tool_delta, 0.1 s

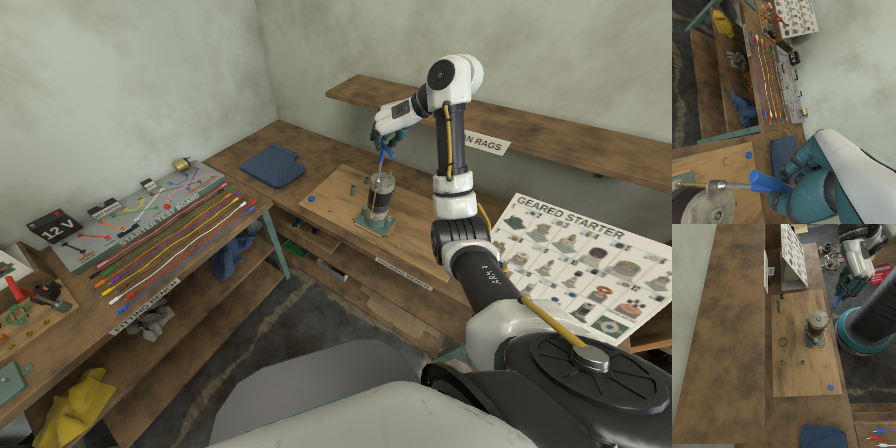R 129 336 557, -2 90 43, -100 0 -5, 1, tips 15 34 125, 16 56 126, 7 44 75, -10 40 66, -22 39 60. Base. Head -15 50. Camera 724, 0 77 64, 100 0 0

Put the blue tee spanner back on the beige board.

R500500500500500500499t501510497i502490496m500500497r500500497l501500498 B500500500 E500500
